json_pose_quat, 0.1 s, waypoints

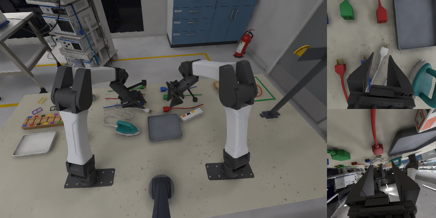R 411 -66 62, -21 76 -61, -97 -22 6, 51. L 418 81 50, -13 -52 -85, -98 21 3, 41. Camera -85 -4 639, 62 -3 -78, -5 -100 0
{"right": {"position": [0.411, -0.066, 0.062], "rotation": [0.254, -0.691, 0.572, 0.362], "gripper": 0.051}, "left": {"position": [0.418, 0.081, 0.050], "rotation": [0.224, 0.608, -0.744, 0.164], "gripper": 0.041}}

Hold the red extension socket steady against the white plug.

{"right": {"position": [0.412, -0.056, 0.042], "rotation": [0.260, -0.696, 0.568, 0.353]}, "left": {"position": [0.403, 0.077, 0.035], "rotation": [0.244, 0.605, -0.743, 0.147]}}
